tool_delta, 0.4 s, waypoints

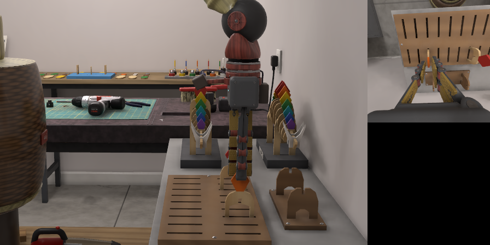R 110 284 1004, 0 100 0, 2 0 100, 18. Camera 382, 0 19 98, 100 0 0

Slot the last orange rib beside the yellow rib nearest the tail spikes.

R501500500500500499482
